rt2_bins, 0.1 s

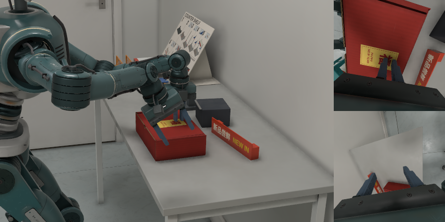R 429 -329 962, 48 0 -88, -88 0 -48, 75. L 533 1 874, 0 0 -100, 100 3 0, 12. Base. Camera -7 -1733 1594, 26 90 -36, 96 -27 1

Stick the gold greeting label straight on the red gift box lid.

0 128 128 128 128 128 128 82 128 128 123 128 128 128 227 128 128 128
